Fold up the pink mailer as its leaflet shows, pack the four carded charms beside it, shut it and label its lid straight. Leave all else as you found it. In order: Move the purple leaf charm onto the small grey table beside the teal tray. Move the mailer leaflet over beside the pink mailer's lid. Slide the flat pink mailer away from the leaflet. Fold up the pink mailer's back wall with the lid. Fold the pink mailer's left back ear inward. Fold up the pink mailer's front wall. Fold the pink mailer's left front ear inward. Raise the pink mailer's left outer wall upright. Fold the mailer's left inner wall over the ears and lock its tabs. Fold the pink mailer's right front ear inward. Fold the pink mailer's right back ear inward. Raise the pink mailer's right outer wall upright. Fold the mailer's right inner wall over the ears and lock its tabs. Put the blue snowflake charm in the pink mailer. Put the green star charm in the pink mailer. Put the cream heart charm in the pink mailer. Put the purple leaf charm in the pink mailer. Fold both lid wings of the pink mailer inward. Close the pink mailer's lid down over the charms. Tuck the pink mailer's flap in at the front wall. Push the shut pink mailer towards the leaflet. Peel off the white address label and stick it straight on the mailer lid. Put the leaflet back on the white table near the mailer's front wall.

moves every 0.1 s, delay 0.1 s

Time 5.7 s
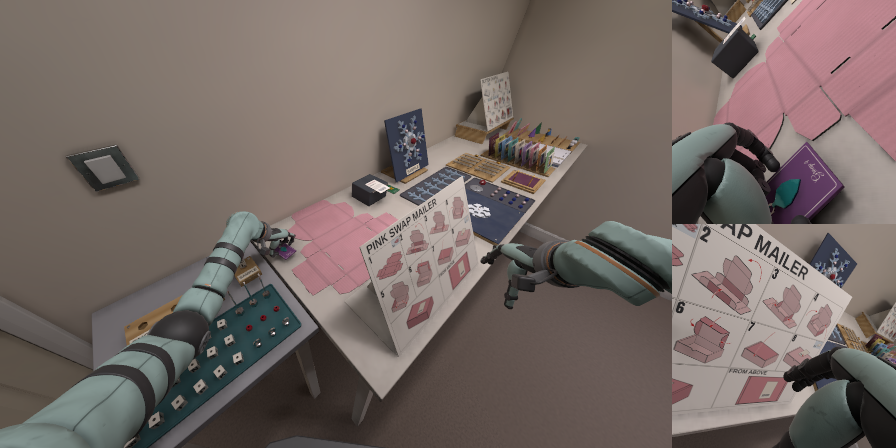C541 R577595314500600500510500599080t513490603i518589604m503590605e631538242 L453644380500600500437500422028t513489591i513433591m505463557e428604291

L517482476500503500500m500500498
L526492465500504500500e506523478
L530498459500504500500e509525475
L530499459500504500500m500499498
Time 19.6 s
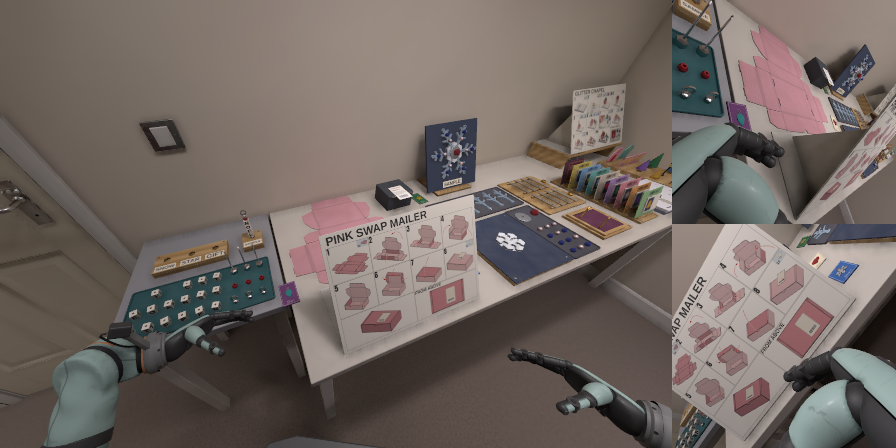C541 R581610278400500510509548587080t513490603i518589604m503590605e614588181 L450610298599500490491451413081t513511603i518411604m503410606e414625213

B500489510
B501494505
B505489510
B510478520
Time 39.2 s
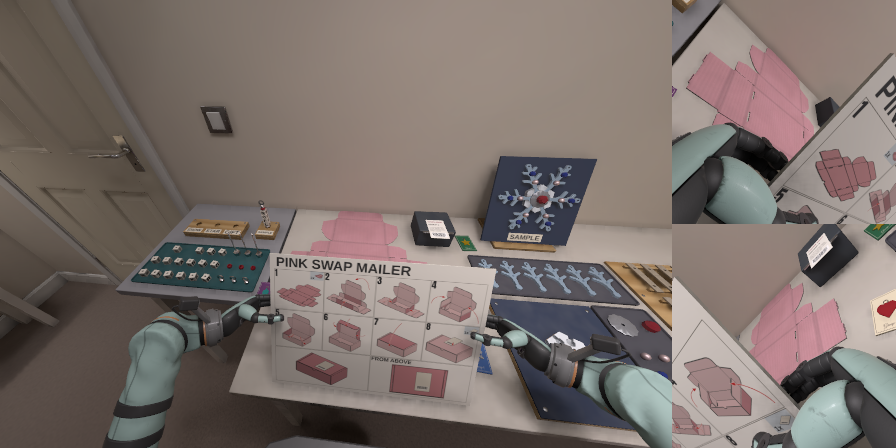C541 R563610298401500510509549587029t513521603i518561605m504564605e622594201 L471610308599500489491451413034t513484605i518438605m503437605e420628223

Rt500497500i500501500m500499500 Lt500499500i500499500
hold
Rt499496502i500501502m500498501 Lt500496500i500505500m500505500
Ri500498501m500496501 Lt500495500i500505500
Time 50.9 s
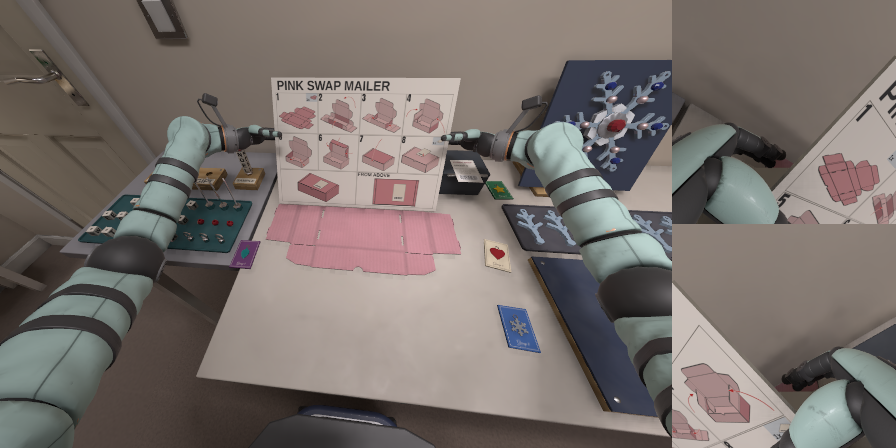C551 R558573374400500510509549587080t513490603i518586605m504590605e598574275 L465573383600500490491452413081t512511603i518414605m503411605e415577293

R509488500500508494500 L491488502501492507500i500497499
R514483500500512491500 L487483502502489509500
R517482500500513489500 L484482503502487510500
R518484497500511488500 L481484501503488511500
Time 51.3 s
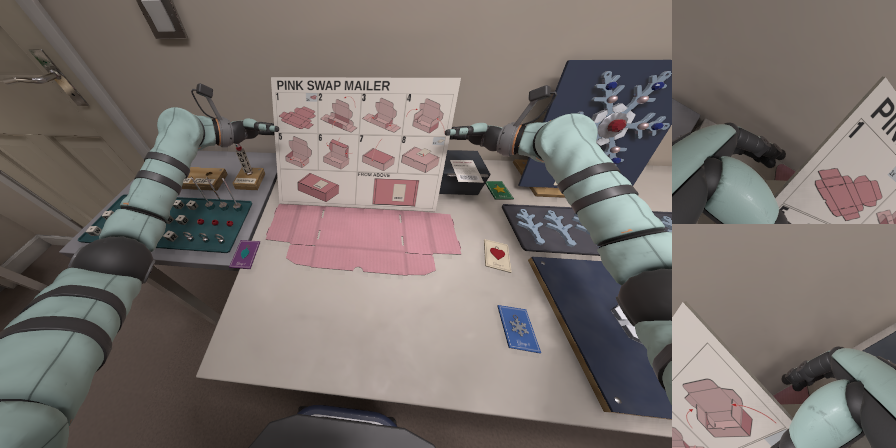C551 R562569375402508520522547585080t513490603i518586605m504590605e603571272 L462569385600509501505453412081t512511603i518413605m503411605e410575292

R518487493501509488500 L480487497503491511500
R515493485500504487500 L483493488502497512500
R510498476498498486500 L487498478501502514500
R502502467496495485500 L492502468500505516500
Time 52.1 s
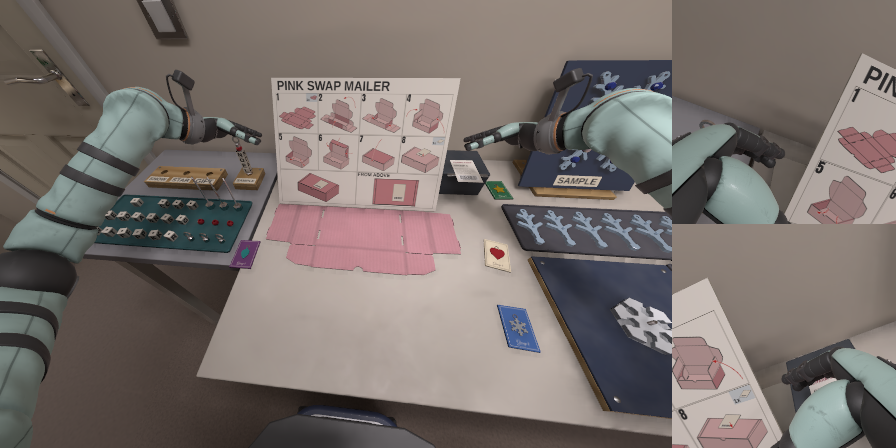C550 R568568357415548522542537583080t513490603i518586605m504590605e620559259 L452569368587548505525463411081t512510603i518412605m503411605e391568282

R495503488497496496500 L503503487
hold
hold
L500498499500501500500
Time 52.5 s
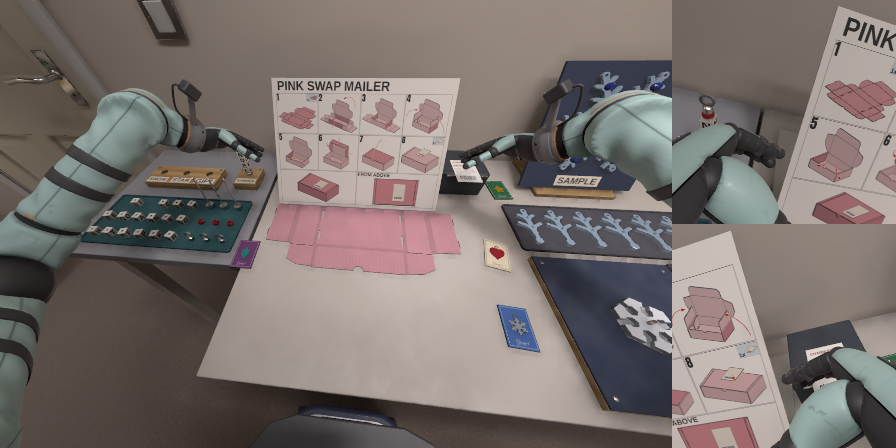C550 R565571349418556513540538584080t513490603i518586605m504590605e621557257 L454572360583556498523462410081t512510603i518412605m503411605e388567280

hold
hold
R499497498
R499497498
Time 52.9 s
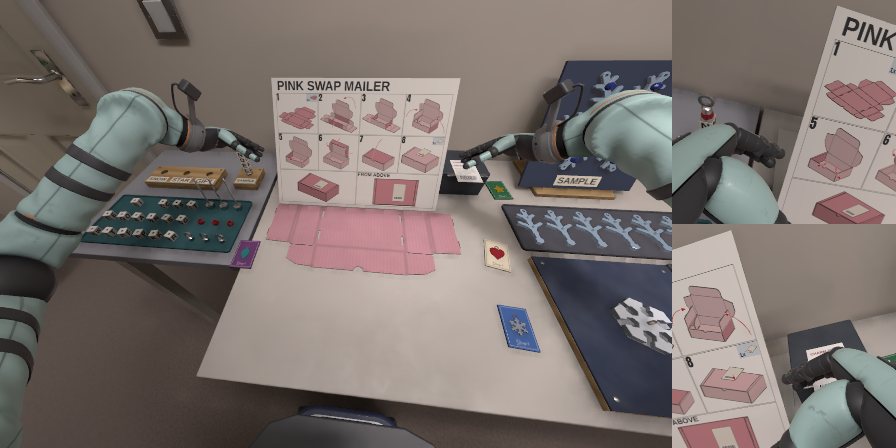C550 R565571349418556513539538584080t513490603i518586605m504590605e621557257 L454572360583556497522462410081t512510603i518412605m503411605e388567280

hold
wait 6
R500495498501500500500 L500495499
R500486497e498489499 L500487498501500500500e500483499
R500477497501500500500e495478498 L500477497e499469495
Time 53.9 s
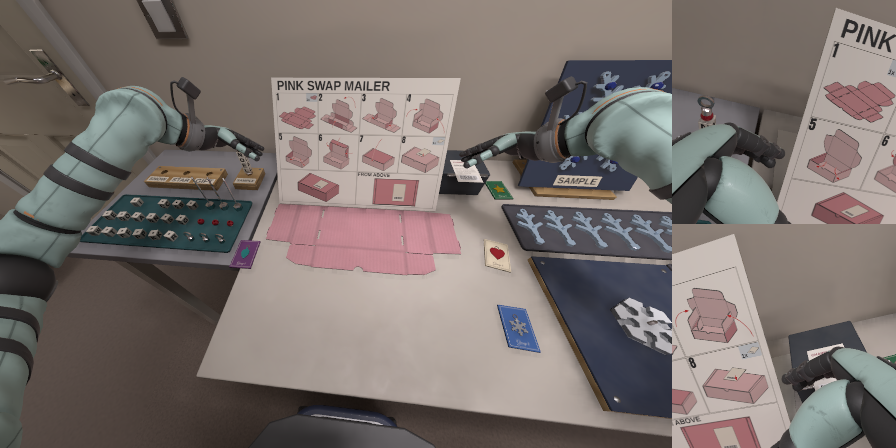C550 R565570349418556513539538584080t513490603i518586605m504590605e621557257 L454571361583556497522462410081t512510603i518412605m503411605e388567280

R500471497e493473498 L499471496e502464495
R500473497e492476500 L499473497e504467497
R500478500e492479501 L500478500e506471498
R500484502e491482501 L500484502e507476498
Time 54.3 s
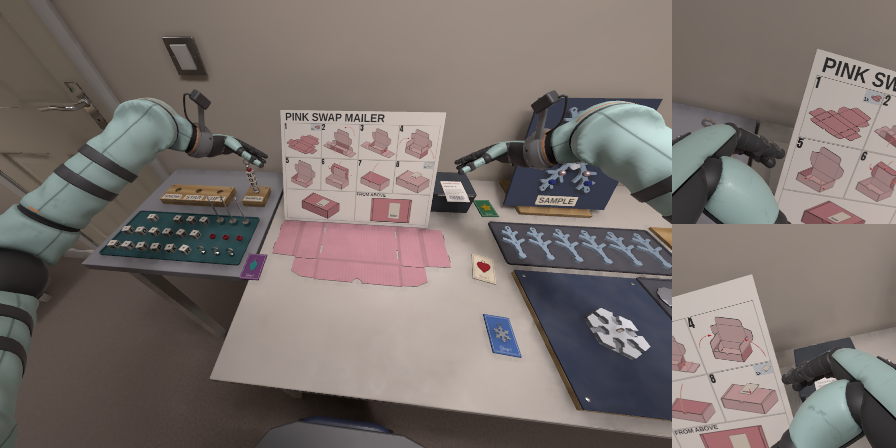C547 R566571356418556514539537584080t513490603i518586605m504590605e621558262 L455571367583556497522463410081t512510603i518412605m503411605e389564285

R500491502499500500500e491485500 L500491502e507480498
R500498500 L501498500e505490500
R500501499 L500501499
L500501499499500500500
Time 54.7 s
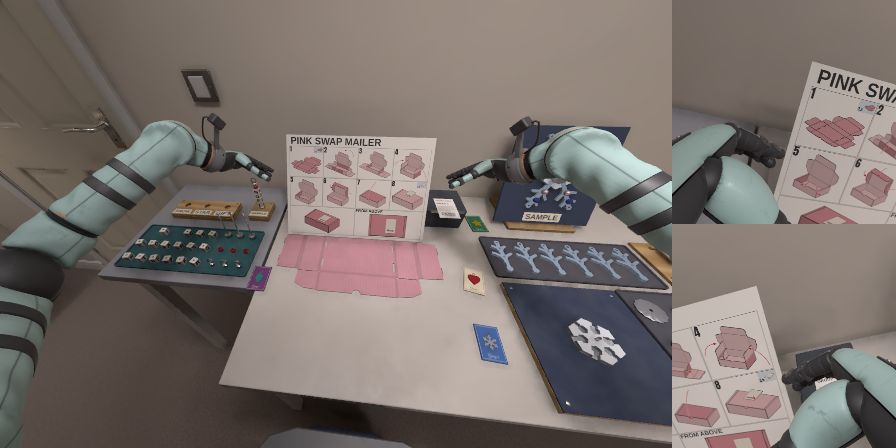C545 R567577361418556513539538584080t513490603i518586605m504590605e618560267 L455578373583556497522463410081t513510603i518412605m503411605e391564289

L500497500
hold
hold
hold
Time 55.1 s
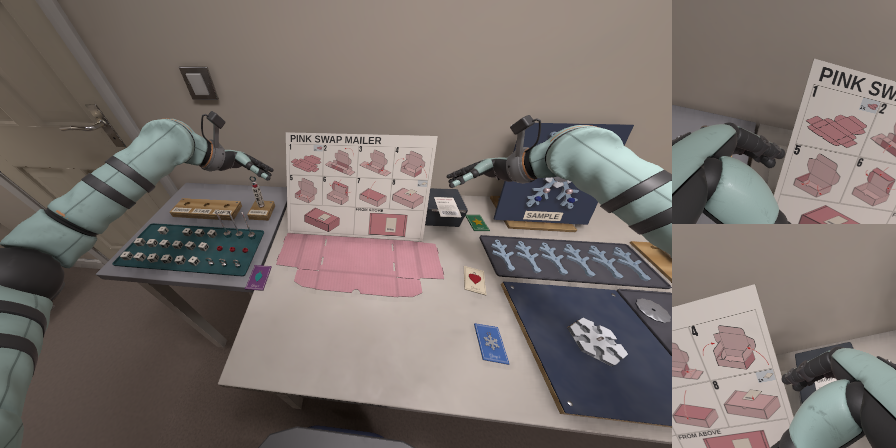C545 R567577361418556513539538584080t513490603i518586605m504590605e618560266 L455577373583556496522462410081t513510603i518412605m503411605e391564288

hold
hold
hold
hold
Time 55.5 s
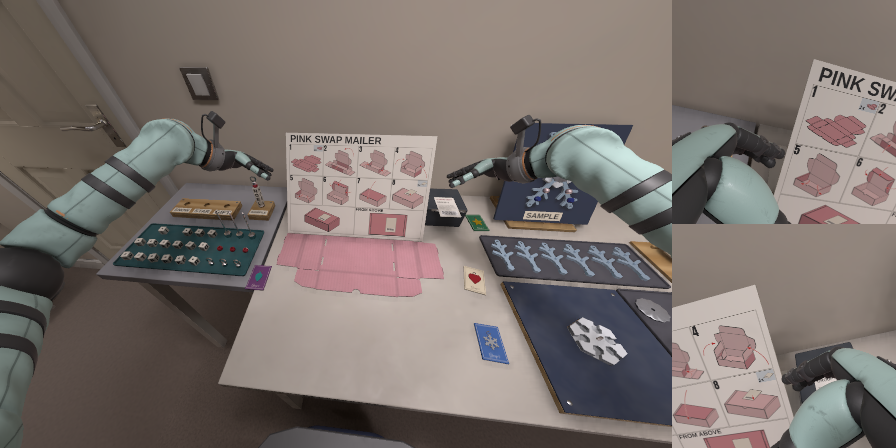C545 R567577361418556513539538584080t513490603i518586605m504590605e618560266 L455577373583556496522462410081t513510603i518412605m503411605e391564288

hold
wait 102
R495502499504494497500 L503502496504506502500
R490506499507488493500 L507506494507512504500
R489507498508486492500 L508508493508514504500
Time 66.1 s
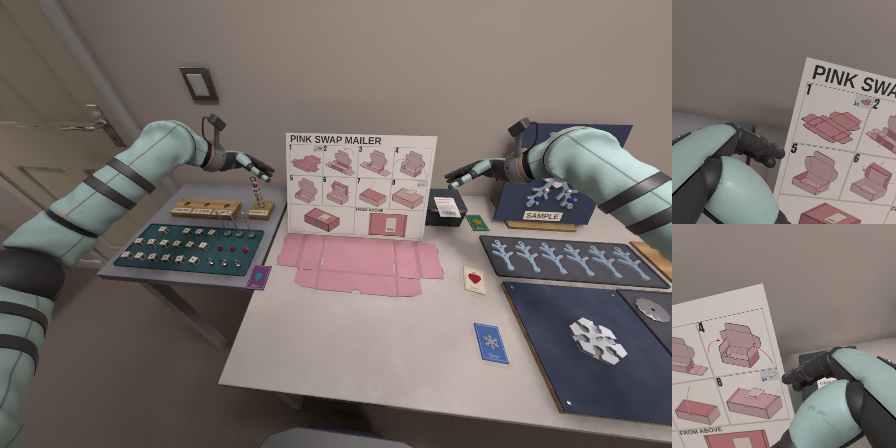C545 R565578361419558510535533588080t513490603i518586605m504590605e618561266 L456578372581558493517466407081t512510603i518412605m503411605e391565288

R489507498509486492500 L508507493508514504500
R489507498509486492500 L508506493508514504500
R489507499509486492500 L509507493508515504500
R489507499509486492500 L508507493508515504500
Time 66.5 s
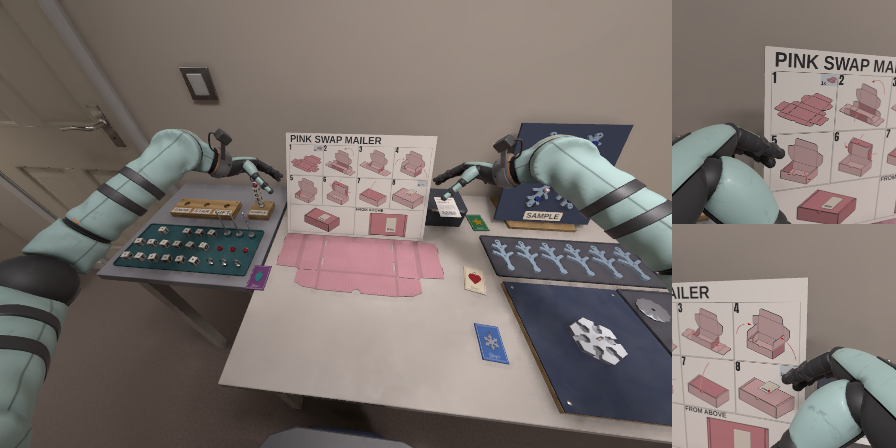C545 R560582360427568501516516598080t513490603i518586605m504590605e615566269 L460583369574565483495480402081t512510603i518412605m503411605e393570289

R489507498509486492500 L508507493508514504500
R489507498509486492500 L508507493508514504500
R489507498508486492500 L509507493508514504500
R489507498508486492500 L509507493508514504500
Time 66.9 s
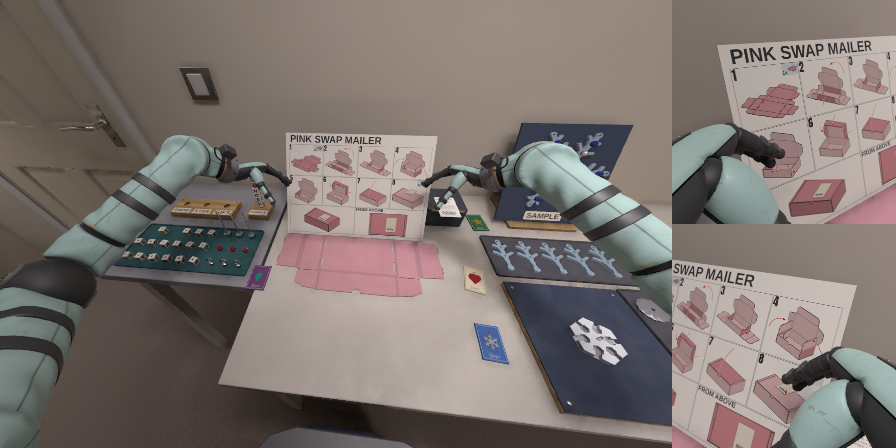C545 R556586360435576496498503600080t513490603i518586605m504590605e613569270 L463587366566571476477490403081t512510603i518412605m503411605e395572290

R489507498509486492500 L509507492508515504500
R489507497509486492500 L508507492508514504500
R488507497509486492500 L508507493508514505500
R488507498509486492500 L508506493508514505500
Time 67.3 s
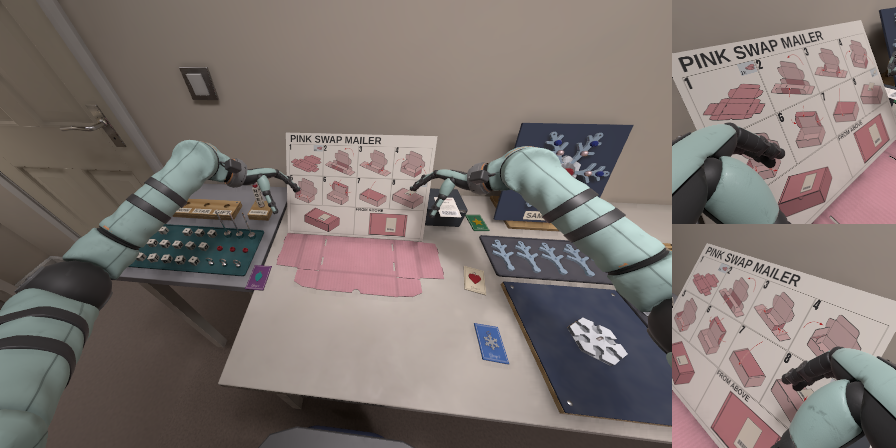C545 R551590359446584494476491597080t513490603i518586605m504590605e609572273 L467591363556578472457499410081t512510603i518412605m503411605e398575291

R489507498508485492500 L509507492508514504500
R489507497508485492500 L509507492508515504500
R488507497509486492500 L508507492508515504500
R489507498509486492500 L509507492508514504500
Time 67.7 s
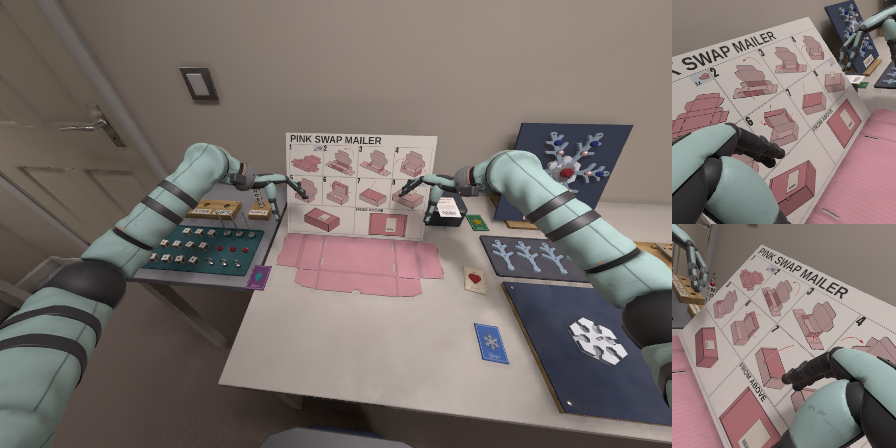C545 R547594359458591495453484587080t513490603i518586605m504590605e605574275 L470595360544585471437506422081t512510603i518412605m503411605e402577292

R489507497508486492500 L509507492508514505500
R488507497508486492500 L509506492508514505500
R489507497509486492500 L508506492508514504500
R489507497509486492500 L509507492508514504500
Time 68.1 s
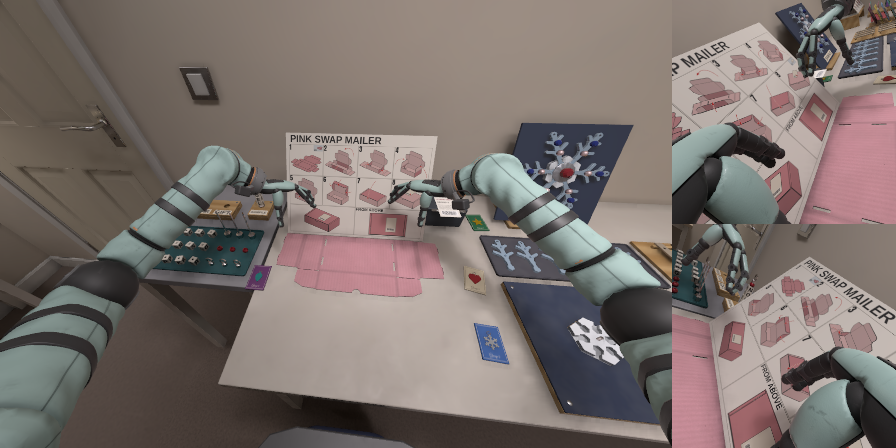C545 R542599358472596500431480570080t513490603i518586605m504590605e601577278 L474599357531592475420510441081t512510603i518412605m503411605e406580294

R489508497509486492500 L509507492508514504500
R489507497509486492500 L508507492508514504500
R489507497508486492500 L508507492508515505500
R488507497508486492500 L509507492508515505500
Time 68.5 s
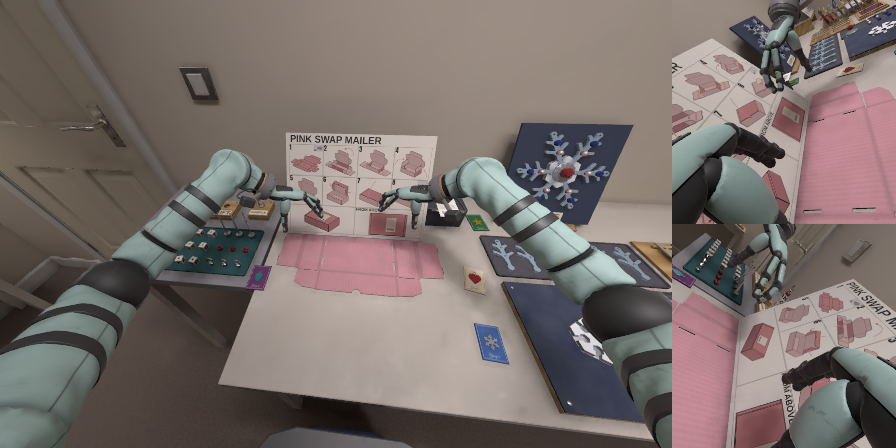C545 R537603358484598508416482551080t513490603i518586605m504590605e597579280 L477603354519596481408511462081t512510603i518412605m503411605e410581295

R488507497509486492500 L509507492507514504500
R489508496509486492500 L508507491507514504500
R489508496509486492500 L508507491508514504500
R489508497509486492500 L509507491508514504500
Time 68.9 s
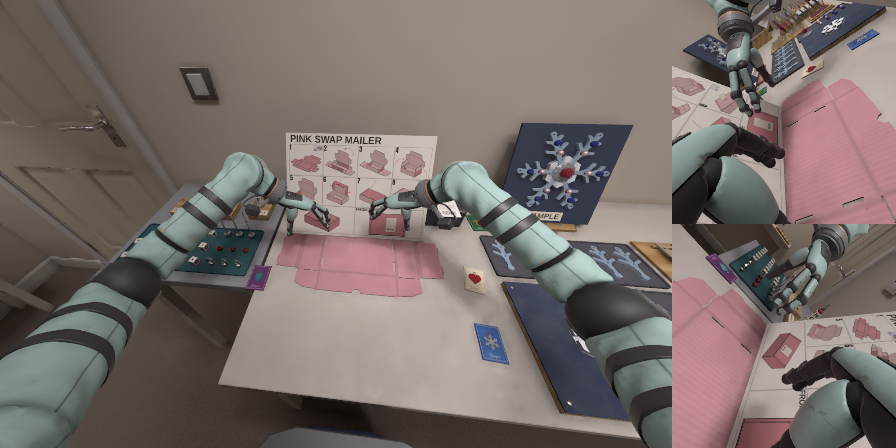C545 R532607357493598519405487529080t513490603i518586605m504590605e593580282 L481607351510599489402508484081t512510603i518412605m503411605e413582296

R489508497508486492500 L509508491508514504500
R488510498508486492500 L510511491508514505500
R484514501508487492500 L514515491508514504500
R478520506506490494500 L518522493506510503500
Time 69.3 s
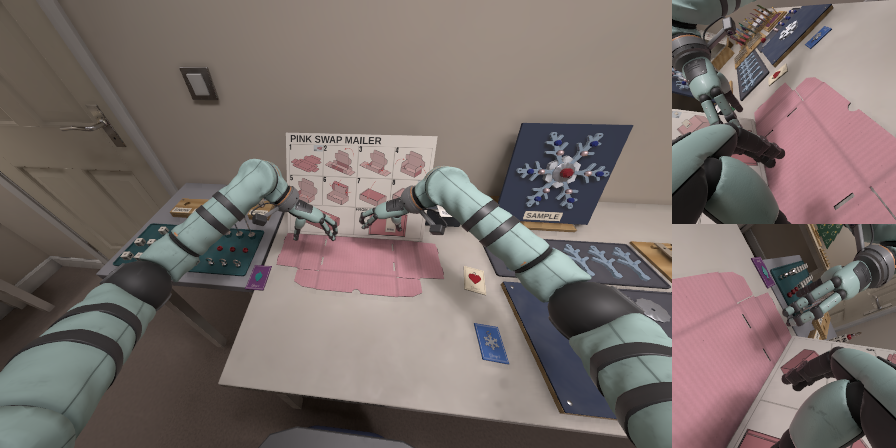C545 R528612357499596529401496509080t513490603i518586605m504590605e589581283 L484612348503600499400503503081t512510603i518412605m503411605e416584296

R474525512504494497500 L522528494503506502500
R472527516 L523531495
R474525516 L522530496501501500500
R484515510501500500500 L513521497
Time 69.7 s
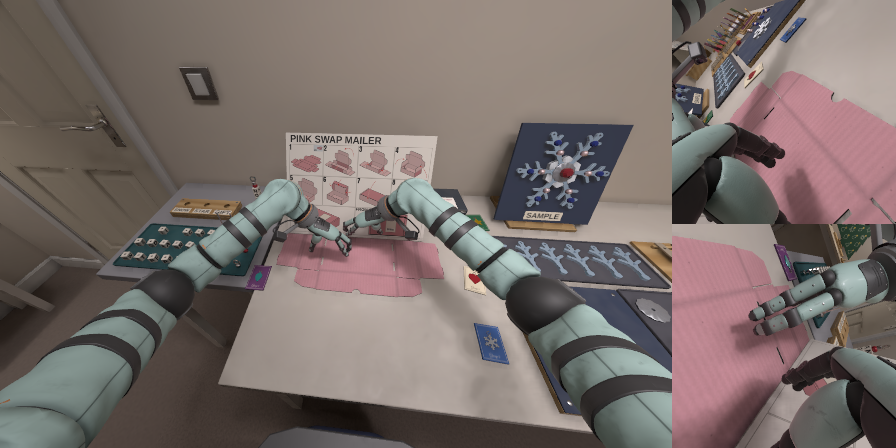C545 R515625364500594533400500501080t513490603i518586605m504590605e572584288 L495627346500600503401500512081t512510603i518412605m503411605e426591295

R495505505 L504512498
R501500504 L501509498
R501499503 L501508497
R501499502 L499506492
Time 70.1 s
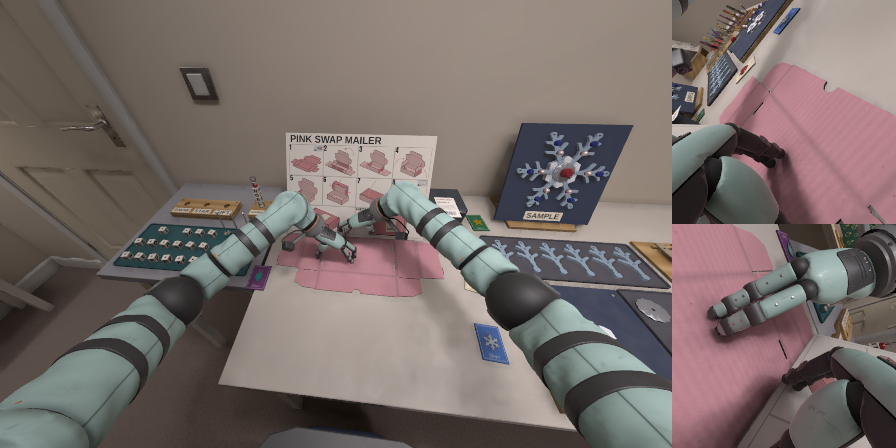C545 R514627367500594534400500501080t513490603i518586605m504590605e569583289 L496631346501600503401501512081t512510603i518412605m503411604e427593295

L498505486m501498501
L498504480
Rt499500500m499499501 L498504476t502500500m503501502
L497504472499500502500i501498499e488511488
